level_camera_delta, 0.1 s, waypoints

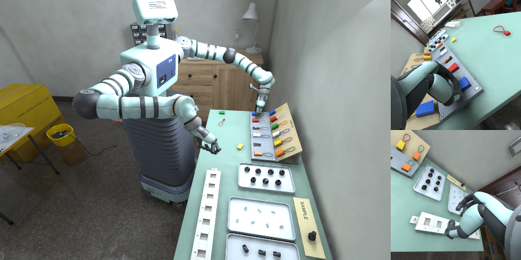R 16 526 533, 0 100 0, 81 0 -59, 16, tips 14 19 91, 14 60 92, 5 36 62. L 317 666 970, -15 99 0, 19 3 98, 0, tips 14 -34 89, 16 -41 90, 5 -37 55. Base. Camera 688, -4 62 79, 100 6 0

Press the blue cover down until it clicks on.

R501501500501500500501t500500500m500500500 L500500500501501501501t505477482i506519481m500499498 B500501501
